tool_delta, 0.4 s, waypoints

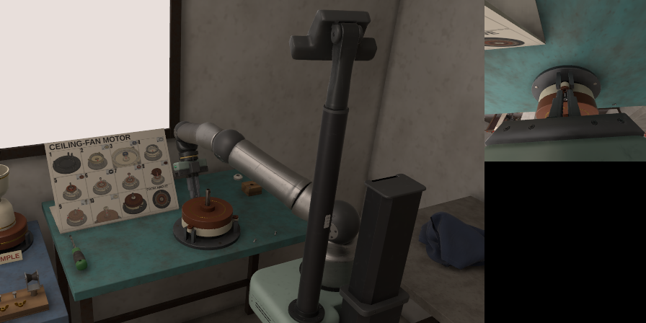R -112 859 1599, 22 89 -41, 87 1 49, 8. Camera 1748, 3 41 91, 100 -6 0

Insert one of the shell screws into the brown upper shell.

R504500508500501500492
